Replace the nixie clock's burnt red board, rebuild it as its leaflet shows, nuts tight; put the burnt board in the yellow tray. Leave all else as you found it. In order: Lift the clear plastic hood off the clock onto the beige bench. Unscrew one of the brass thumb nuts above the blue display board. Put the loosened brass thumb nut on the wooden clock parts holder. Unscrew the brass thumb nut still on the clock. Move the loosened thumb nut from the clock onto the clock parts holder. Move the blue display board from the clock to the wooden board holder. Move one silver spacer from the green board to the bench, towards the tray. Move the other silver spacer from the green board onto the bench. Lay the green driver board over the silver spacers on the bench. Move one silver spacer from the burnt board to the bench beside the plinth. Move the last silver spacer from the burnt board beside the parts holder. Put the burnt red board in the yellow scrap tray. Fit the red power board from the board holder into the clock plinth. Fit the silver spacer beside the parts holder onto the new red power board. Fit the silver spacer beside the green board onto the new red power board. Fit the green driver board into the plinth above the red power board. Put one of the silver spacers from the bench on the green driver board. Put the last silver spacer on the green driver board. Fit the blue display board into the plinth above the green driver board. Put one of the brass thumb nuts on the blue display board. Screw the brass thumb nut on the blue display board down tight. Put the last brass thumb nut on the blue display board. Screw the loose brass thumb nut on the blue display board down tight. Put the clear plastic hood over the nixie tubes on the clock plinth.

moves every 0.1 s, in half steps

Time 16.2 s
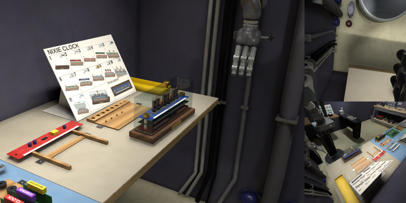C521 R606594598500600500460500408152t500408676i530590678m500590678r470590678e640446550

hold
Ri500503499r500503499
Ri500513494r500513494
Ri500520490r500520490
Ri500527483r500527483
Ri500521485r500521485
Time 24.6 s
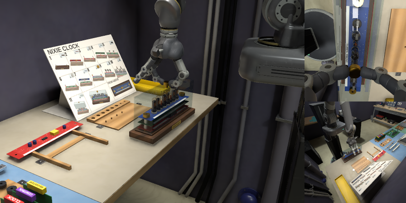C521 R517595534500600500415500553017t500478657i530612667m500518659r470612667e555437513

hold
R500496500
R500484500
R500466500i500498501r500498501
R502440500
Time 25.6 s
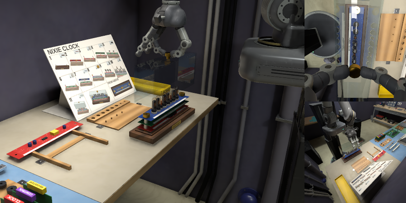C521 R517565534499600500415499553017t500478658i530605672m500518660r470605672e583427506

R483424468i500501499r500501499
R467456436
R457488417i500500499r500500499
R454508408i500497501r500497501
R454516404i500495502r500495502
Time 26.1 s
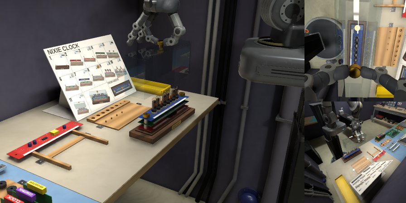C521 R509556517500600501415500553017t500478658i530603672m500518660r470604672e586426503

R454516404i500494503r500494503
R454516404i500494503r500494503
R454514406i500494503r500494503
R454514406
R454516406
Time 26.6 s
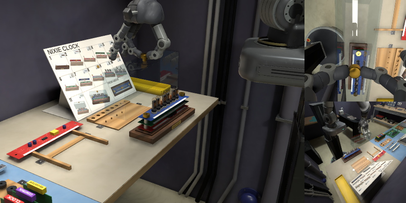C521 R496561490500600501415500553017t500478658i530595676m500518660r470595676e572430498

R456526409
R459538413
R462552421
R464562428498502502500
R465568432
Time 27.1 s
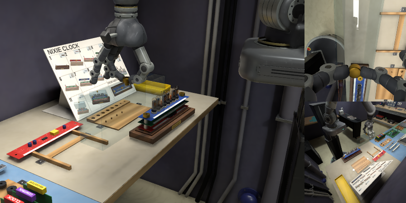C521 R484574466501600501416500554017t500478658i530595677m500518660r470595677e554438488

R467570432
R467570432
R467570436
R475570455
R487566476
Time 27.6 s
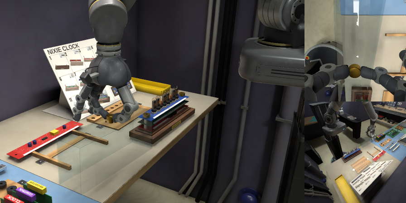C521 R476594449501600500416501554017t500478658i530595677m500518660r470595677e537453476

R495548493
R498530502t500506497m500489495
R500512504t500502499m500496498
Rt500499500m500501500
Rt500498500m500502500
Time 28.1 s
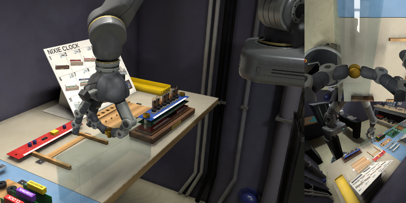C521 R475602447500600500416500554019t500477658i530595677m500519660r470595677e533458474

Rt500497500m500503500
Rt500496500m500504500
Rt500492500i500515492m500508500r500515492
R500500500t500492500i500519489r500519489
Rt500496500i500519489r500519489
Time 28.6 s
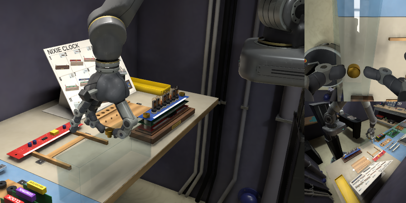C521 R475602448500600500416500554031t500471658i530602673m500525660r470602673e533458474

Rt500499500i500516489r500516489
Rt500501500i500511491r500511491
hold
Ri500505496r500505496
hold
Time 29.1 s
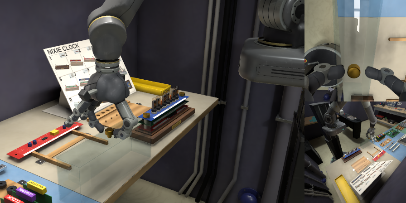C521 R475602448500600500416500554036t500469657i530622660m500528660r470622660e533458474

hold
R505480511500504500500t500501500m500498499
R511464525500510500500t500504499i500498502m500494498r500498502
R521474549500520500500t500502500i500499500m500498500r500499500
R528492570500528500500t500505499i500497502m500494498r500497502
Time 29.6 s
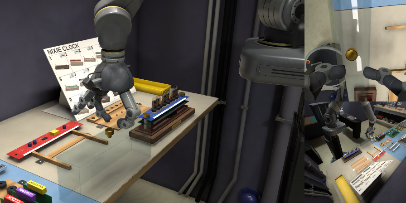C521 R478597455500600500422500563030t500471657i530622660m500525659r470622660e537453477

R530500576500530500500t500500501i500502498m500502501r500502498
R532502578500532500500i500503497r500503497
R534502578500532498500i500503497r500503497
R534502578500532498500i500505496r500505496
R532502578500532500500i500503497r500503497
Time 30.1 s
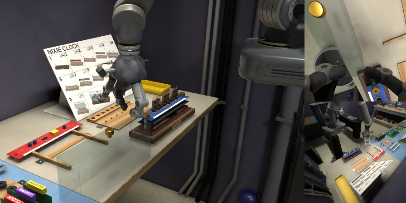C521 R487598477500600500445500584031t500471658i530620662m500526660r470620662e542447485

R534502576502530500500i500506494r500506494
R534502576502530498500
R532502576500532498500i500503497r500503497
R532502578500532500500
R530502574500530500500i500506495r500506495
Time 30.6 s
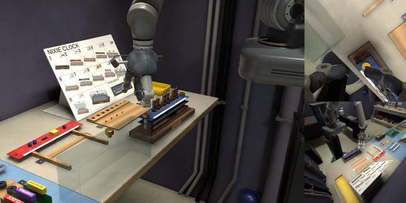C521 R497599499500600500473500596032t500471658i530617663m500526660r470617663e545443494

R526502559500524500500
R518502540502516500500i500508493r500508493
R508500521502508500500i500503497r500503497
hold
R500500500
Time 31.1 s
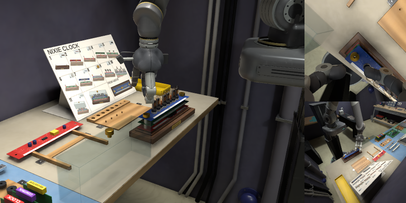C521 R500599506499600500484500599032t500471658i530624657m500526660r470624657e546442498

hold
R500504500
R500522500
R500542500
R498558502
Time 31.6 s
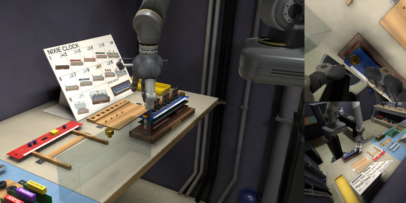C521 R500605506500600500484500599032t500471658i530625657m500526660r470625657e542445498

R498562502
R500548500
R502530498
R502514500500500500500
hold
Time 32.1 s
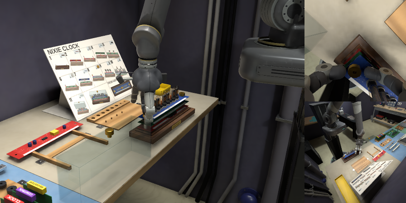C521 R500615506500600500484500599032t500471658i530625657m500526660r470625657e533453499

hold
Rt500504500m500496501
Rt500512500m500489501
Rt500502499m500497499
Rt500506496i500495504m500490494r500495504
Rt500512492i500493506m500481487r500493506
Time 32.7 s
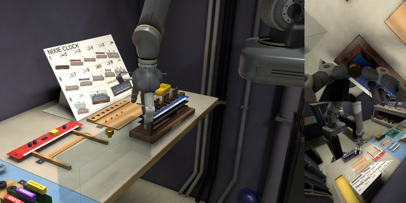C521 R500615506500600500484500599021t500475658i530624658m500520659r470624658e533453499

Rt500517490i500492506m500475484r500492506
R500498500500492500500t500516491i500492506m500477486r500492506
R500498500500454500500t500518491i500492506m500475486r500492506
R500496500500414500500i500492505r500492505
R498496500498396500500i500492505r500492505
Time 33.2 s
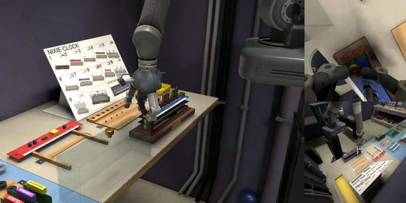C521 R500615506500600500451500587017t500478657i530611667m500518658r470611667e533453502

R498498500498392500500i500492505r500492505
R498498500500392500500i500492505r500492505
R498498500500394500500i500492505r500492505
R498498500500394500500i500492504r500492504
R498498500500400500500t500513493i500496502m500480489r500496502
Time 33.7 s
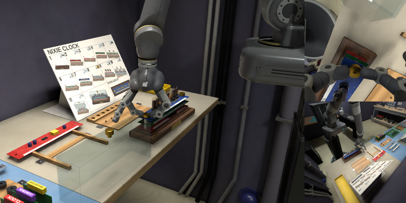C521 R500615506500600500400500501017t500478657i530599675m500518658r470599675e533453512

R498500500500436500500t500505498i500502499m500493497r500502499
R498500500500482500500t500499500i500505497m500500501r500505497
R498498500500540500500t500498500i500504498m500502500r500504498
R498500500500588500500t500497500m500503500
R500500500500606500500t500497499m500504499
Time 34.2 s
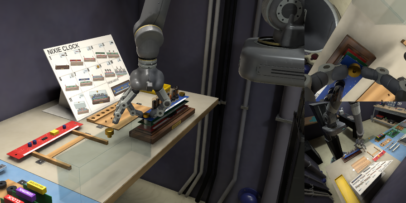C521 R499615506500600500400500506022t500475657i530602673m500521659r470602673e533453511

R502500502500600500500
R512498517500564500500t500498500
R523498529500524500500t500499500i500503498m500501500r500503498
R533498510t500499501i500512492m500501501r500512492
R534498484i500516489m500501501r500516489
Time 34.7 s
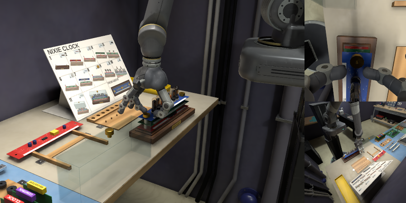C521 R504615510500600500416500554028t500472657i530606670m500524659r470606670e535452509

R508500479i500514490m500501501r500516489
R479502486i500510493m500501501
R470502479i500506495r500505496
R475500467
R492500461r500501499
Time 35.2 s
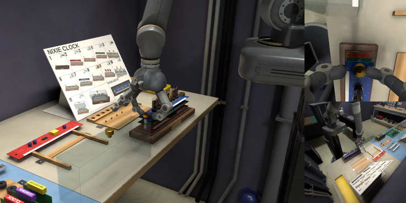C521 R501615504500600500416500554033t500472658i530622659m500529661r470622659e534452505

R500500468m500496498
R470500503m500495498
R438500533m500495498
R466500532i500501500m500498500r500501499
R514500516i500502499m500501500
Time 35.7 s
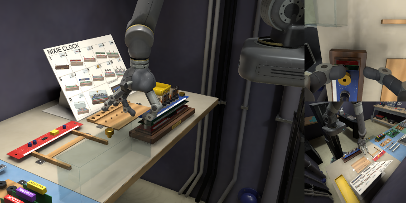C521 R493615505500600500415500553030t500471658i530623658m500524659r470623659e532454505

R534498522t500501500m500501501r500501499
R528500535t500502500
R507502543
R498502538
R526500501t500504499
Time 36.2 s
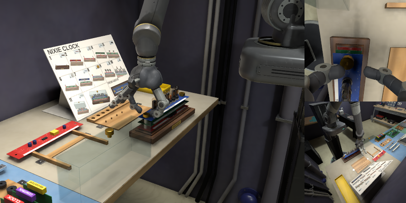C521 R499615512500600500415500553032t500469659i530624658m500525660r470624658e533453510

R556500464t500505499
R532498463500500500500t500502499
R488498481t500500499i500501499r500501500
R472502481t500499500
R477502469m500497498
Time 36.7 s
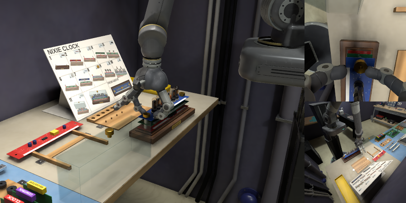C521 R502615506500600500416500554031t500473657i530623658m500528661r470625657e534452506

R494500463i500502498
R500500468m500496498
R468500500m500494498
R438500531m500494498e484518532
R466500532m500499500
